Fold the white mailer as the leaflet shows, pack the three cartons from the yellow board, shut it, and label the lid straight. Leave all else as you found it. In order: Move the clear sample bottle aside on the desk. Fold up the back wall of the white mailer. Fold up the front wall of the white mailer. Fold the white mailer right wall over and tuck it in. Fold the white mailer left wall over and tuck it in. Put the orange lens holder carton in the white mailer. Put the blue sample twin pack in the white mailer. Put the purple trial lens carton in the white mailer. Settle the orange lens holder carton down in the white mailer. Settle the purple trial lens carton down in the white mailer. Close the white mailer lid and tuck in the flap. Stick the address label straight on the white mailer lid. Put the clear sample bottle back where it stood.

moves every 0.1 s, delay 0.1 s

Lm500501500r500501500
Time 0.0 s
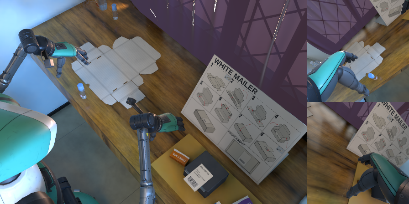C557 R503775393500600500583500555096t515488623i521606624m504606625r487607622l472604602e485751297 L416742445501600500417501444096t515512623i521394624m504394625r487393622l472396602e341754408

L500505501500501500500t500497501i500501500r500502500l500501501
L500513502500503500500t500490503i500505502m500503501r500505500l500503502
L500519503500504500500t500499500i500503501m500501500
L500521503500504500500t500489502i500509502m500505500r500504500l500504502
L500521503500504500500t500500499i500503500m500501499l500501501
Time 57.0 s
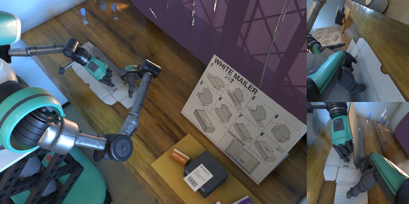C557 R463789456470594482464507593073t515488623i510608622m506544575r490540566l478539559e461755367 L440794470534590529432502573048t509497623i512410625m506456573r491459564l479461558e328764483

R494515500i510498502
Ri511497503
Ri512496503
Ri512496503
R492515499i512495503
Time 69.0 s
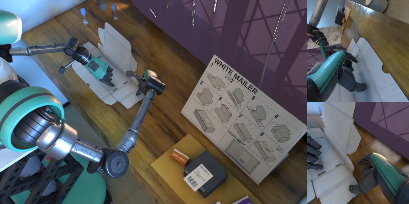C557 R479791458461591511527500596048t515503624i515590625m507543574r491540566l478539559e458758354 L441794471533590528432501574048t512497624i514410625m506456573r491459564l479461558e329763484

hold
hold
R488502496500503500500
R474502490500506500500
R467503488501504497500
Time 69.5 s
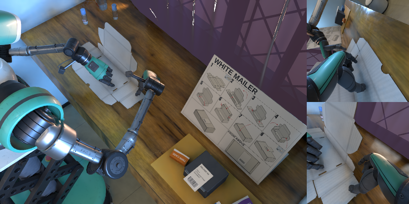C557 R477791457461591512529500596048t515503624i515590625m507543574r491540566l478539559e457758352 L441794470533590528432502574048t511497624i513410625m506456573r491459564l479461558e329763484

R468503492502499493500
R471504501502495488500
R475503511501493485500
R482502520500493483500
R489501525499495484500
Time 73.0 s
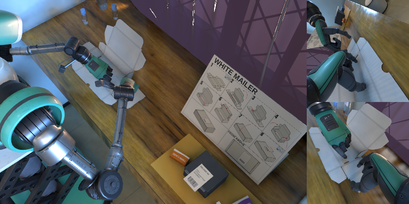C557 R457788444478597509529497596029t516516623i516576623m507543573r490540565l478539559e453755334 L440793471532591528433501574046t513494624i514409625m506456573r491459564l479461558e329763484

R463504516501508493500t500499492i500500492 L488493536493501506500t500502500m500500502r499501502l500500501
R469506517501508494500t500503491i500496492 L485496543492501508500
R473507518501508495500t501505491i501496493 L485500544492500509500t500501500r500500501l500500501
R474506519501507496500t501506493i501496496 L486502539493500508500
R474504519501507496500t501505497i501496499 L491507523
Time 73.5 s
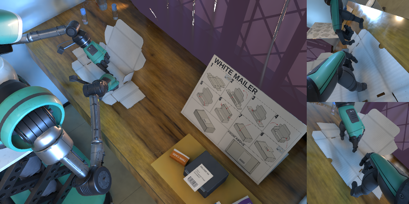C557 R440790453491599513542492590033t516513610i516579609m507543575r490540566l478539560e442766342 L434791489521596517433502575048t515496624i515410625m506456574r490460566l479461559e329757491

R474503519501508495500t500504499i501496499m500500499l501500499 L497512509
R474503519501508495500t501512498i502488497m500500497r500500498l501500497 L499516500
R475502519501508495500t500504499i500496500m499500500r499500500l501500500 L499517500
R475503520501507495500t500503500i500498501m500500501r500500501l500500501 L499518501
R475504521501507496500i500500502 Li501499500
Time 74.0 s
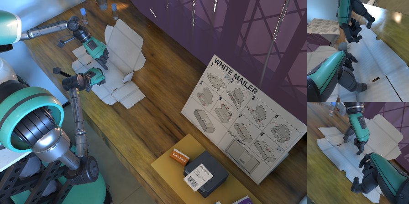C557 R427792462501599516553486583017t517524606i517568606m506543573r490540565l479539558e429774355 L432793495519597514433502574049t514498624i514411625m506456574r490460566l479461559e329756492

R475504521501508496500i500498501
R475504521501508496500t501503500i501495500 Lt503498501i502499501
R474504521501507495500t501504500i500497500
R476504520501507496500t501505500i500498500
R485502513t500504499i500496499m500500499r500500499l500500499 Li502498501
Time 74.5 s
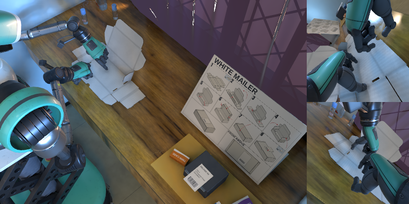C557 R413793473512598517563479575015t517525607i518566608m507543574r490540566l479539560e417777368 L432793495519597514433502574049t514498624i514410625m506456574r490460566l479461559e329756492

R495501506500502499500t500499500i500499500m499500500l500500499 L500518501t503498500
Rt500500499i500498499 L500518501
Rt500500501i500502500l500500501 Lt503498500i502498500
Rt500501500r500500501l500500501 Lt504497501
Ri500501501
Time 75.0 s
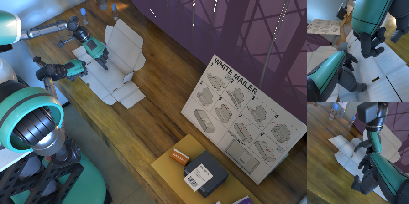C557 R409793476515597517565477572011t517528606i518565607m506543574r490540566l478539559e413777372 L432793495519597514433503574049t514497624i515410626m506456574r490460566l479461559e329756492

R502501501 Li502498500
R503501501m501500500
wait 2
Lt504497501i502497500
hold
R502503502 Li502497499
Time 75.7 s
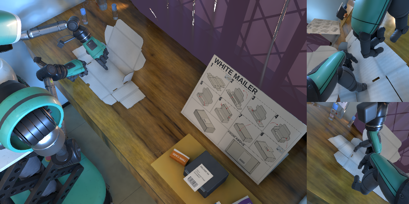C557 R409793476515597517565477572011t517528606i518565608m507543574r490540566l478539560e413777372 L432793495519597514433502574049t514497624i515410626m506456574r490460566l479461559e329756492

R502507502
R503510502500501500500
R503511502500502500500 Lt505496500
R502511503
R502511503499502501500 Li502498501
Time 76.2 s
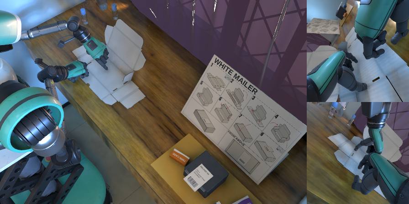C557 R410796476516597517566477571011t517528606i518565608m507543574r490540566l478539560e413777371 L432793495518597515433501574049t515497625i515410624m506456574r490460566l479461559e329756492

R502508502 Li502498501
R502505501
hold
hold
R505504503500502499500 L497520498
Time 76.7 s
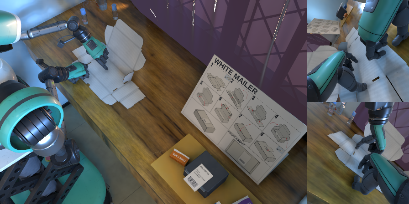C557 R410798476515598516568478570011t517529606i518565608m507543574r490540566l478539560e412777371 L432793495519597515433502574049t515497624i515409625m506456574r490460566l479461559e329756492

R507504506500504499500 L495522496
R509504508t501500501e504499506 L495523496i502498501
R510504508 L496522497t507496501
R510504507 L497522497498501503500t508496501
R512505508t501501500 Lt509496501
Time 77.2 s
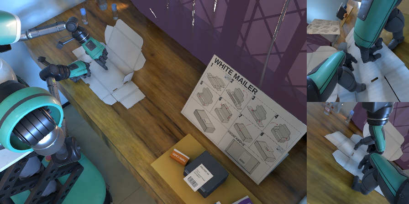C557 R412798478515598516570478568013t517526607i518565608m507543574r490540566l478539560e413777374 L431794495520597515433502574048t511496624i512410625m506456574r490460566l479461559e327756492

R511505508 Li506498500
Rt501504499
Rt500506498 Lt511496501i508499500
Li508499501
R509504506t500508497
R509500506501501499500t500509497 Li508500501
R509497506503501497500t500510497 Li508500501
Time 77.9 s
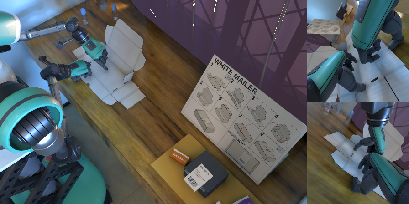C557 R413798478515598515570478568016t518523608i518565608m507543574r490540566l478539560e413776375 L431794495520597515432502574049t511497624i513409625m506456574r490460566l479461559e328756492

R508494506504500496500t500512496
R508490506505500495500t500514494
R508486506507500493500t499515493
R509485507508501492500 Li508501501
R510486508508501492500 L496522497
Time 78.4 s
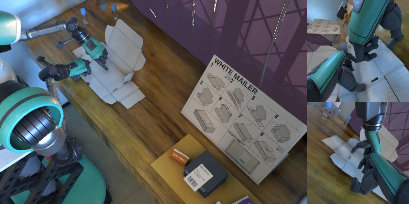C557 R413794479522595522568469567018t518522609i518565608m507543574r490540566l478539560e414777373 L432794495520597515432503574049t511497624i515408625m506456574r490460566l479461559e328756492

R510491507t500514495 Lt510495502
R508498505502500498500 Li507503502
Rt500498502
Rt500493503
Li505503501
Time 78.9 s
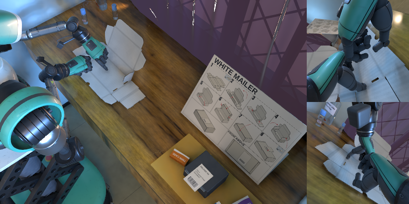C557 R416789481529591529566459563004t517536604i518565608m507543574r490540566l478539560e416776373 L432793495520597515432503574049t512497625i516409626m506456574r490460566l479461559e327756492

L496523497t509495500i505503500
Lt510495500
hold
R500501501
Li505504501
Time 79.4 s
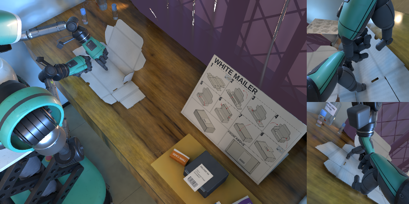C557 R416789480529591529566459563011t517529606i518565608m507543574r490540566l478539560e415777373 L432793495520597515432503574049t512497624i516408625m506456574r490460566l479461559e327756492

hold
Li504505501
R499501496499498501500
R494503486498495502500
R498507476496492503500 Lt511494500i504505501
R510511470495490503500e524498465 Li504506501
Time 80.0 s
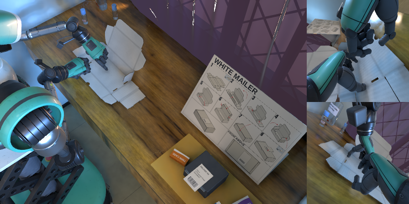C557 R414790476526592529563462567011t517529606i518565608m507543574r490540566l478539560e416777370 L432794495520597515433503574049t512497624i515408625m506456574r490460566l479461559e328756492

R522514468494488504500e534494460
R528516467494487505500e537489457 Lt511493501
R528514473494489504500e534486462
R526510482495491503500 L496522497500500505500
R523507493497493502500 L496523497502500506500i504507501
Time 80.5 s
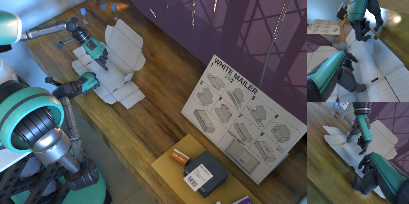C557 R424797460515596524550472582011t517529606i518565608m507543574r490540566l478539560e431773350 L432794495520597515433503574050t512497624i515409625m506456574r490460566l479461559e327756492

R521505502498496502500 L496523497503499507500t512492502
R517498505501495500500 L497523497503499508500i505507502
R513490506506491497500 L497523497504499509500t512492501i505508502
R513484508510488495500
R514482510511486496500t496503499 L496524497503499508500i507509502
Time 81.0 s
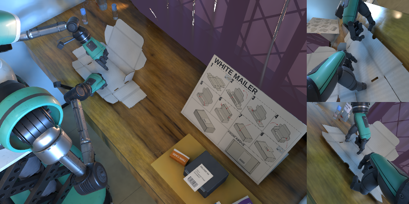C557 R430795460512595528538470587013t520526607i518565608m507543574r490540566l478539560e440768344 L432793494518597517432499573049t515496625i513408625m506456574r490460566l479461559e328756492

R517485513509486497500 Li508510503
R519488516506486498500t495504498 Lt508494500
R522494518503487499500t494505498 Li509511503
R523500519502488500500t494504499 Li509512502
R522503518501490500500t495504499 Li510512502
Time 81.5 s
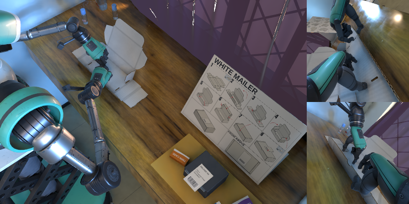C557 R437788466507591541516458590012t518527606i518565608m507543574r490540566l478539560e452759342 L432793494518597518431499573048t516496625i512408626m506456574r490460566l479461559e328756492

R520508517500493500500t496504499 Lt507495500i510512501
R518512516500496500500 Li510513501
R516516514500498500500 Lt506495500
R512514510500499500500 Li510513501
Rt497501501 Li510513501
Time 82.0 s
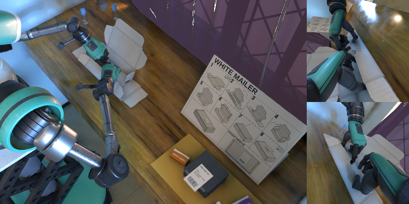C557 R444792472503591542507458590009t517530604i518565608m507543574r490540566l478539560e458755347 L432793494518597518431500572049t517497625i513408625m506456574r490460566l479461559e328756492

R507508505t497500503 Lt505494500i511514502
Rt496499503 Li511514502
R506508505t496499504 Lt504494500
Rt496498504 Li511515502
R506510505 Lt503494500
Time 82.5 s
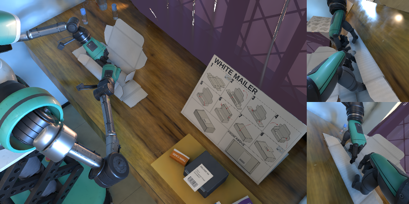C557 R444792472503591542507458590009t518530604i518565608m507543574r490540566l478539560e459755347 L432793494518597518431500572049t517497624i514408625m506456574r490460566l479461559e328756492

R506512505 Li511516502
R506514505t496497505
R506516505 Lt502494500
R506517505t496496506 Li511517501
Lt501494500
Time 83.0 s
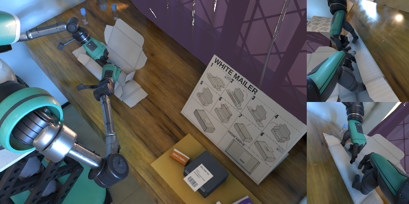C557 R444792472503590543507457590009t517531604i518565608m507543574r490540566l478539560e459755347 L432793494518597518430500572049t517497624i514408625m506456574r490460566l479461559e328756492

Rt496494506
Li511517501
Rt496493507 Lt500493500i511518501
R506516505t496492507
R506519505 Li512518501
R506520505t496491508 Lt500493501
Rt497490508 Li512519501
Rt497489509
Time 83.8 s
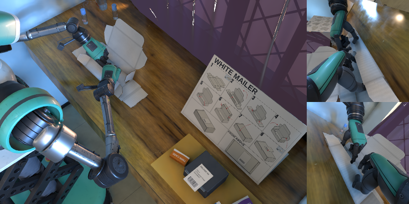C557 R444793472503590543507457590008t517531604i518565608m507543574r490540566l478539560e458755347 L432793494518597518430500571049t516497624i514408625m506456574r490460566l479461559e328756492

Rt497488509
hold
Rt497487509 Li512520501
Rt497487508 Lt500492500
hold
Rt498486508
Rt498486508 Li512521501
hold
Rt498486507
hold
Lt501492501i512522501
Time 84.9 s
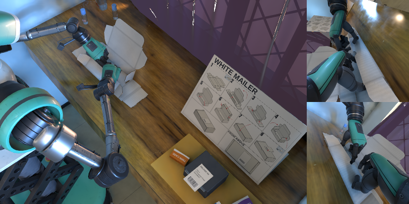C557 R444792472503590543507457590010t517529605i518565608m507543574r490540566l478539560e459755347 L432793494518597518430500571049t516497624i514409625m506456574r490460566l479461559e328756492

Rt498487507
Rt498487506
Rt498488506
Rt498488506 Li512522501
Rt498488505 Li512523501
hold
Rt498489504
hold
Rt498491503 Lt500491500
hold
hold
Rt498491503 Li511523500
hold
Lt500491500
hold
hold
Lt500490500
Rt499491503 Li511524500
Li511524499
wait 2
Lt500489500
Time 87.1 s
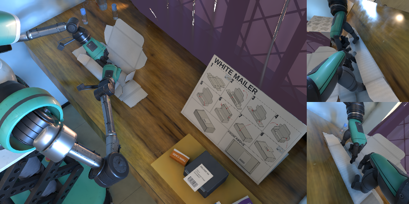C557 R445793472503590543507457590010t518529603i518565608m507543574r490540566l478539560e459755347 L432793494518597518430500571050t516498624i514410625m506456574r490460566l479461559e328756492

hold
Lt501495500i509521500
Lt501498500
Lt501501500i508520500
Lt501502500i508519500
Lt502504500i509518501
Rt498490504 Lt502505500
Lt502506500i508517501
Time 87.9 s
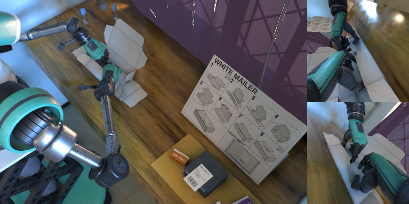C557 R445793472503590543507457590010t518529603i518565608m507543574r490540566l478539560e459755347 L433793494518597518430500571040t516490624i516413625m506456574r490460566l479461559e329756492

Rt497490504 Lt499505500
Rt497490503 Lt498503500i508516501
hold
Li508515501
Rt499490503 Lt499500500
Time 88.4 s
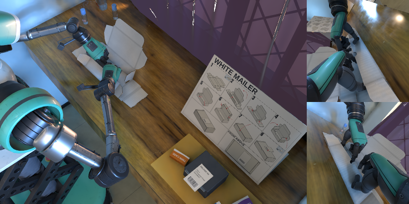C557 R445793472503590543507457590010t517529602i518565608m507543574r490540566l478539560e459755347 L432793494518597517430500571047t516496624i516412626m506456574r490460566l479461559e328756492

Rt500491503 Li508515501
hold
Rt501490504 Li508514501
hold
Rt502490504 Li508513501
Rt501490503
Li508512501
hold
Rt501490503
Li508511500
hold
Li508510501
hold
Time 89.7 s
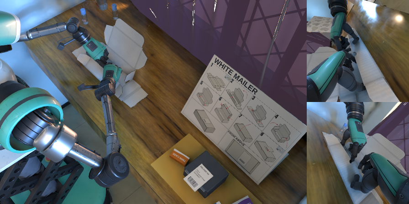C557 R445793472503590543507457590010t520529602i518565608m507543574r490540566l478539560e459755347 L432793494518597517430500572047t515496624i515411625m506456574r490460566l479461559e328756492

hold
hold
hold
Li509510502
hold
hold
hold
Li509509501
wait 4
R503513504499499500500t499489504i500502499
R504506504499497500500i499505500 Li509508502
R505499502500496500500t498488504i499505500
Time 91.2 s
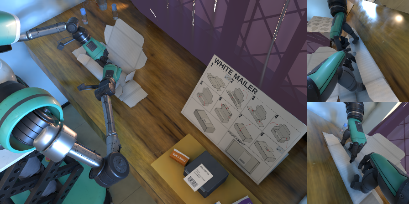C557 R445793472502591542506458590011t520528603i518566608m507543574r490540566l478539560e459755348 L432793494518597517430500572048t515496624i515410625m506456574r490460566l479461559e328756492

R504494497500497500500t497488503i499505500
R500488489500497500500t496489503i500504500e511484490
R497485482498496500500t495490501i500505500e512479486 Lt500501500
R499487475493497500500t495494500
R503489470487499500500t495495500i499505500
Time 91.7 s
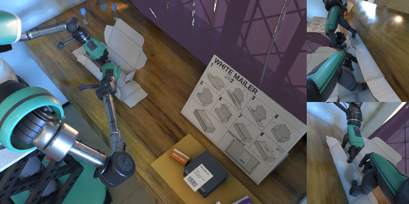C557 R445787468500591541500459591031t518512608i517573608m507543574r490540566l478539560e465747344 L432793494518597517431501572048t515496624i515410626m506456574r490460566l479461559e328756492

R505491467484499500500t498503499i499503500 Li508508501
R505492466483499499500t501503501i499504502
R504496465485499497500i499503503
R503499465488500495500t501501502i499503503
R502501465490499493500t500498504i500503504
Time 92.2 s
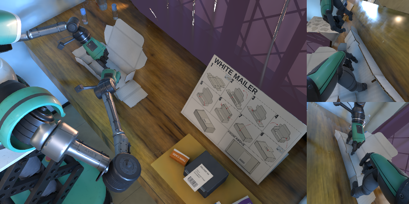C557 R446782450502598518498482598034t515513609i516580610m507543574r490540566l478539560e470734336 L432793494518597517431501572048t515497624i515410625m506456574r490460566l479461559e328756492

R502502467491499492500
R502506474494498492500t500497505i500504506 Lt500499500
R502511482497497492500i500502503
R502517490501497493500t500495507i500504507 Li508507502
R502520495503496493500t500499503i500501503
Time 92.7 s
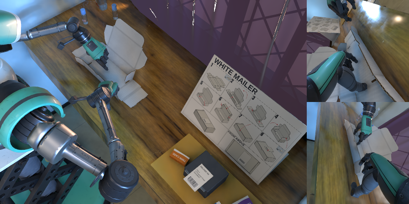C557 R447783434515599507494493600039t515510615i515585616m507543574r490540566l478539560e468726326 L432793494518597517431500572048t515497624i515410625m506456574r490460566l479461559e328756492

R502522498504496493500t500496506i500505508
R502520499504496493500t502497506
R501514499t500498505
R501506500501499498500t502499503
Rt501499501
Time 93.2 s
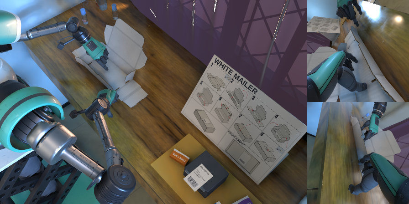C557 R447792432526596514487489598048t516504624i515591625m507543574r490540566l478539560e466727324 L432793494518597517431501572048t515497624i515410626m506456574r490460566l479461559e328756492

hold
R502501502t498499500
R508501504
R514501506
R518502507
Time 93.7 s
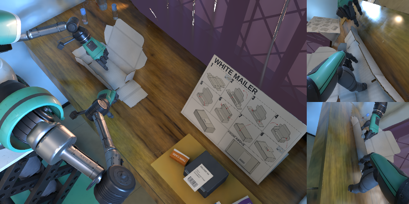C557 R448792432527595515487488598049t516503625i515591625m507543574r490540566l478539560e466727324 L432793494518597517431501572048t515497624i515410626m506456574r490460566l479461559e328756492

R518502507
R517502509499501502500 Lt500500501i507507501
R515501512498502503500
R513501517496504505500
R510501521494507507500 Lt501500500
